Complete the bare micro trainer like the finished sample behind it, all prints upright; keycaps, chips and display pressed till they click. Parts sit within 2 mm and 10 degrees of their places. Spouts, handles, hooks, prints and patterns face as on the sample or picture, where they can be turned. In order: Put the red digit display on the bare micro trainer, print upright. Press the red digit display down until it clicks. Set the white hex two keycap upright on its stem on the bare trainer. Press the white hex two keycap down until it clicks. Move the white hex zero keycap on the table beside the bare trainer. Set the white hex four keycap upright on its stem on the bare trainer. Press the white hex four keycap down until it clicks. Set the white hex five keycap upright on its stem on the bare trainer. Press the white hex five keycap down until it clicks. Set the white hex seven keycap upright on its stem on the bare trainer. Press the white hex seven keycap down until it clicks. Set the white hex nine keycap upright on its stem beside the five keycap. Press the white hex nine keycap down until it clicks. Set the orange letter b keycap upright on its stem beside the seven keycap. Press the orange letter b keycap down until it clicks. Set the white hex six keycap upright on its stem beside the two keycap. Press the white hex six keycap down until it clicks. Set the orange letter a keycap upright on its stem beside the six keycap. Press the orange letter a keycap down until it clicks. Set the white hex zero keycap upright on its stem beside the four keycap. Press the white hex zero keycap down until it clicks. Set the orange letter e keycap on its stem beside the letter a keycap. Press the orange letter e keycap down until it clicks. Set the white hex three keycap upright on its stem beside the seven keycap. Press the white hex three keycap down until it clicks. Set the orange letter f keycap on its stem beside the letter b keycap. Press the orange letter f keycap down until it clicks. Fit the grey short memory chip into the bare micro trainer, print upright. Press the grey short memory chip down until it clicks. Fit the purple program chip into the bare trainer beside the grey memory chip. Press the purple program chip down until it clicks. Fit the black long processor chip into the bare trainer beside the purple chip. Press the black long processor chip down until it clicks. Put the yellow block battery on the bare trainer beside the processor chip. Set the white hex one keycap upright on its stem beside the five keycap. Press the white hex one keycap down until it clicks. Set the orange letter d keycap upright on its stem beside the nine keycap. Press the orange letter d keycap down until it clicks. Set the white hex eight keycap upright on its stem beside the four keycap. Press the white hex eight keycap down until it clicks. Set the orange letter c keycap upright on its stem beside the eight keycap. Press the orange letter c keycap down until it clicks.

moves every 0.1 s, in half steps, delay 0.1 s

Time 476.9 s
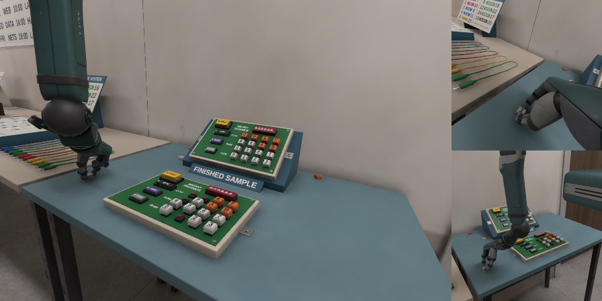C517 R407566392466593510524498597006t517531624i515561625m506544573e422431357

R490498502501426443500
R491500500506436454500
R494500499508454469500
R495500497507470481500
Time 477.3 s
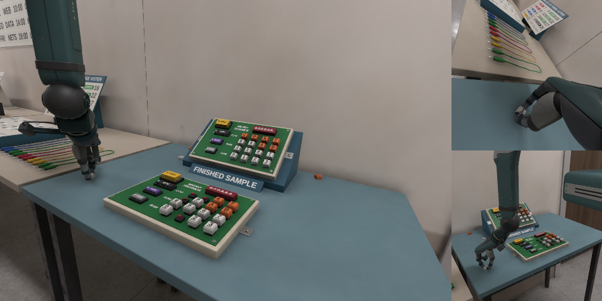C517 R407566393503600501472500596006t516531624i515561625m506544573e419426356

R496500498504486491500
hold
hold
Ri500499500
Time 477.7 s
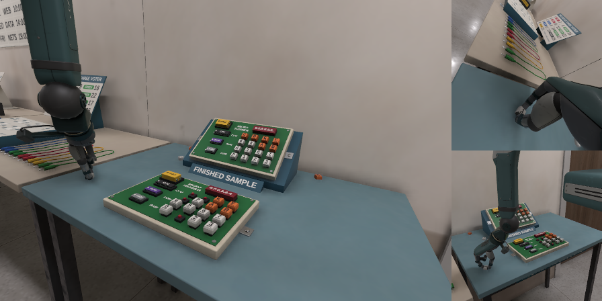C517 R407566393512599506459499591006t516531624i515561625m506544573e418426356

Rt500501500
Rt500499500i500501500
Rt500497500i500503500
Rt500496500i500504500
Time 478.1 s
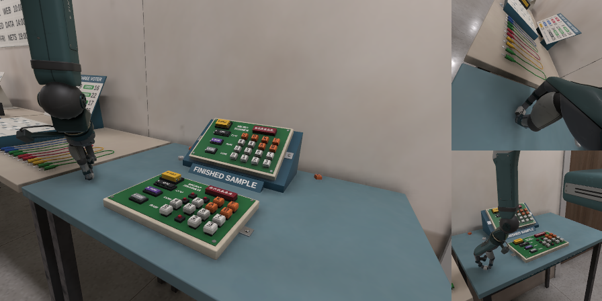C517 R407566393512599506459499591007t515531625i515561626m506544573e418426356

hold
Rt500499500i500503500m500500501
hold
hold
R502496501497510507500
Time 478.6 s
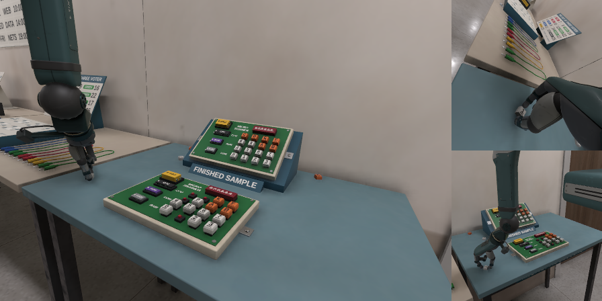C517 R407566393512599506459499591013t515527624i516566626m507544574e418426356

R503494504494520513500
R503494504495518511500
hold
hold
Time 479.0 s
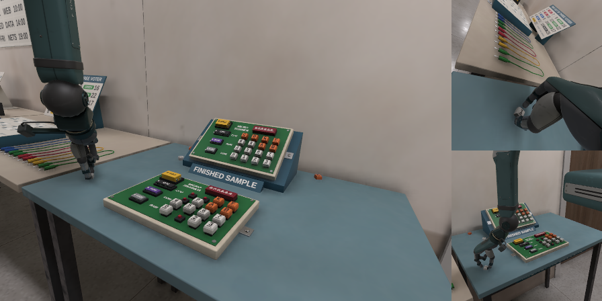C517 R407565393506600502469500595013t515528624i516566626m507544574e419425356

hold
R500500500499502502500t500506500i500495500
hold
Ri500494500
Rt500505500i501494500
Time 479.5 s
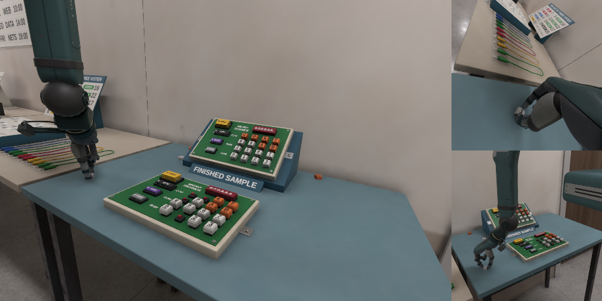C517 R407565393505600501470500595009t515530625i516564626m507544574e419425356

Rt500501500i500498500
hold
Rt500501499i500499499m500500499
hold
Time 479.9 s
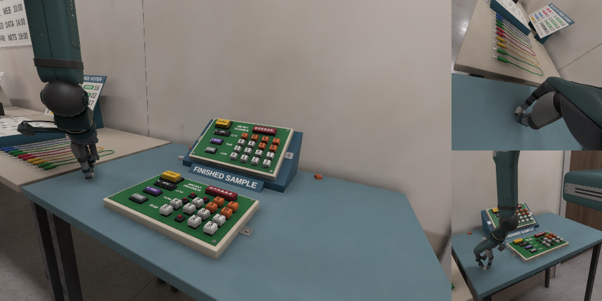C517 R407565393505600501470500595005t515533625i516561626m507544574e419425356

hold
R500498500
hold
R500496500
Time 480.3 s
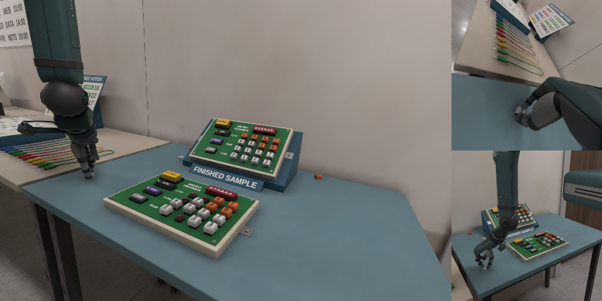C517 R407565393505600501470500595005t515533624i516560626m507544573e419425356

R503490499
R507472495500502500500m500499499
R517454488502504501500
R538440472500508500500
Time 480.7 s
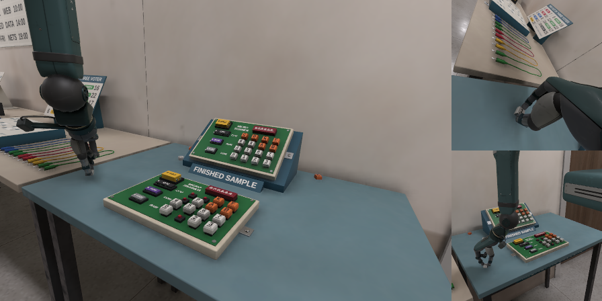C517 R407561392505600501470500596005t515533624i516561626m507544573e419422355

R564440455500512500500
R587460438500518500500
R602484425500522500500
R611498420498526499500
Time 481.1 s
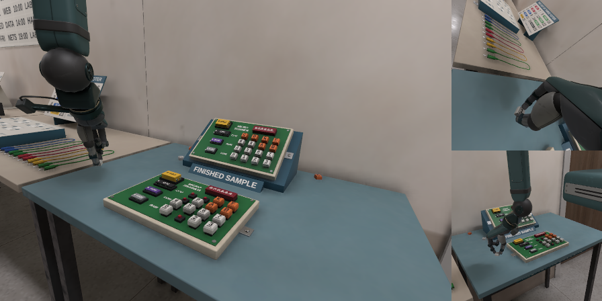C517 R421552382505600502480499598004t515533624i516561626m507543572e427411354

R613502421499528497500
R614502419499532497500
R614502419501534498500
R614502419500538500500
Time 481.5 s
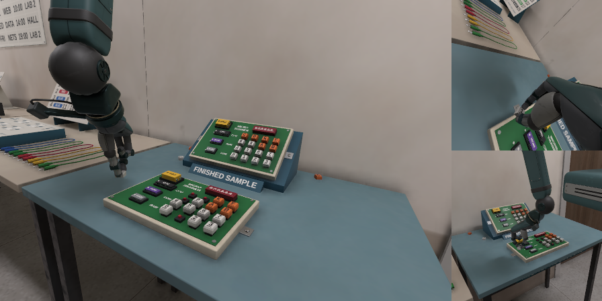C517 R443552366505600500501500600004t515533624i516561626m507543572e443412355

R614502419498540499500
R614500419499542497500
R611500420499544497500
R601502428499540497500
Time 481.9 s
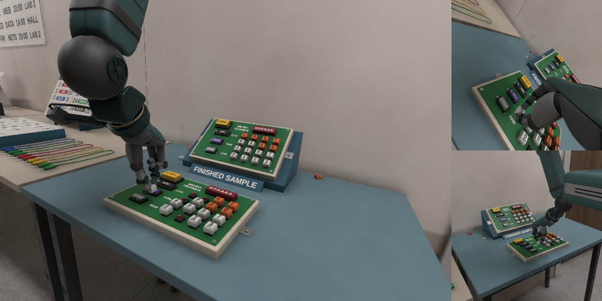C517 R465552350506600499529500596004t515533624i516561626m507543572e465415351

R583506442499534497500
R554516462498522499500
R527524480498512499500
R512518494
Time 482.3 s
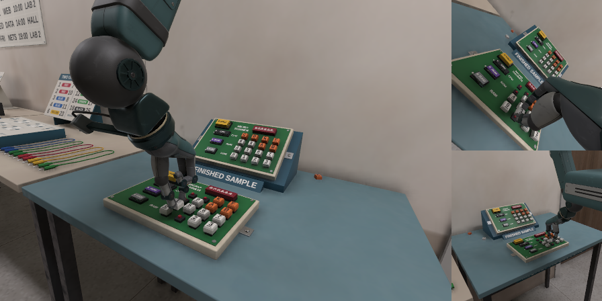C517 R479554340505600497548500588004t515533624i516561626m507543572e484419343

hold
hold
hold
hold
R500504500
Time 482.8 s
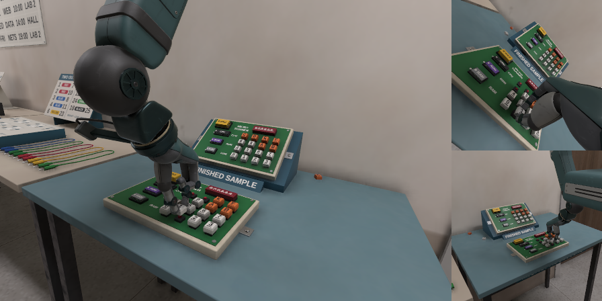C517 R480555339506600497548500588004t515533624i516561626m507543572e486421343

R500510500
R500514500
R500514500
hold
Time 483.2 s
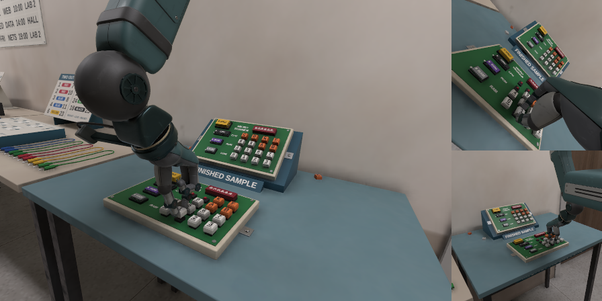C517 R480557339506600497548500588004t515533624i516561626m507543572e486423343

hold
hold
Rt500501500
Rt500499500i500499500
Rt500498500i500502500
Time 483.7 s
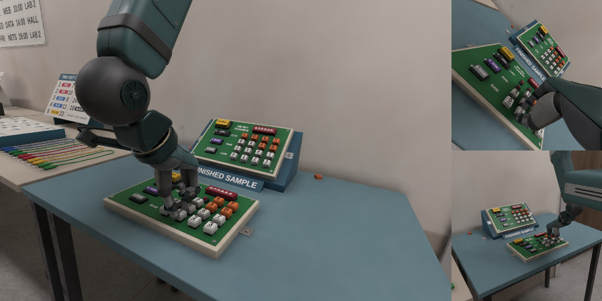C517 R480558339506600497548500588004t515533624i516560626m507543572e486424343

Rt500496500i500505500
Rt500490500i500512500m500500501
Ri499514500
Ri499515500m500500502
